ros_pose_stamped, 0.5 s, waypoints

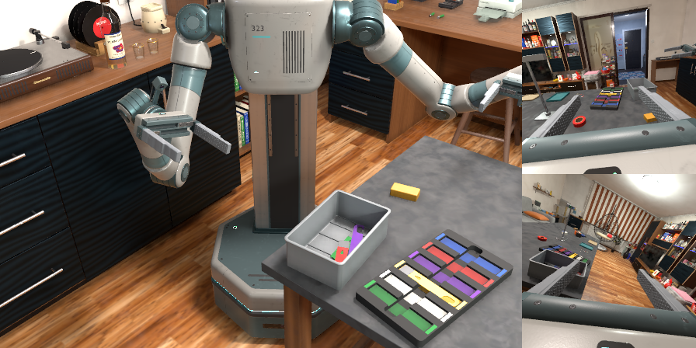R 611 -146 244, 68 73 -7, 72 -63 29, 128. L 383 577 215, 83 -55 -7, -55 -83 3, 128. Camera 1592 73 837, -83 -8 -55, -7 100 -4
right_pose: {position: {x: 0.6111, y: -0.1463, z: 0.2444}, orientation: {x: -0.621, y: -0.389, z: -0.657, w: 0.178}}
right_gripper: {position: 0.1280}
left_pose: {position: {x: 0.3830, y: 0.5768, z: 0.2154}, orientation: {x: 0.704, y: -0.200, z: 0.650, w: 0.206}}
left_gripper: {position: 0.1280}

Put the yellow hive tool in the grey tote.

right_pose: {position: {x: 0.6107, y: -0.1468, z: 0.1910}, orientation: {x: -0.620, y: -0.389, z: -0.658, w: 0.178}}
left_pose: {position: {x: 0.3836, y: 0.5770, z: 0.1611}, orientation: {x: 0.703, y: -0.200, z: 0.650, w: 0.206}}
